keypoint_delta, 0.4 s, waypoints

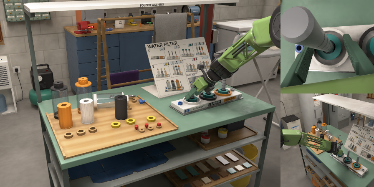R 251 530 1278, -43 77 48, 75 1 66, 62. Base. Camera 592, 0 38 93, 100 0 0

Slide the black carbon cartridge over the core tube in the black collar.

R500395500 B500500500
